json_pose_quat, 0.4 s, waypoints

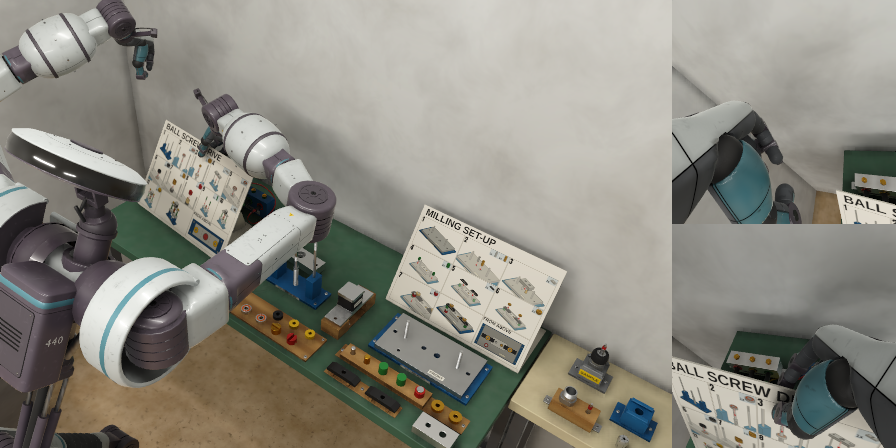R 764 322 1045, -26 54 -80, 93 -9 -36, 2, tips 22 47 152, 30 70 154, 2 67 153. L 768 554 1231, 1 0 -100, -84 -54 -1, 16, tips 24 -33 133, 25 -84 135, 9 -54 93. Base. Camera -432 -896 2150, 66 40 -63, 56 -83 6
{"right": {"position": [0.764, 0.322, 1.045], "rotation": [0.308, -0.734, -0.601, -0.073], "gripper": 0.002, "thumb": [0.022, 0.047, 0.152], "index": [0.030, 0.070, 0.154], "middle": [0.002, 0.067, 0.153]}, "left": {"position": [0.768, 0.554, 1.231], "rotation": [0.001, -0.876, 0.482, -0.006], "gripper": 0.016, "thumb": [0.024, -0.033, 0.133], "index": [0.025, -0.084, 0.135], "middle": [0.009, -0.054, 0.093]}, "base": [0.000, 0.000, 0.000]}

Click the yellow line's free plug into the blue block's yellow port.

{"right": {"position": [0.773, 0.307, 1.065], "gripper": 0.034, "thumb": [0.021, 0.030, 0.154], "index": [0.030, 0.087, 0.155], "middle": [0.004, 0.086, 0.154]}, "left": {"position": [0.769, 0.554, 1.231]}}
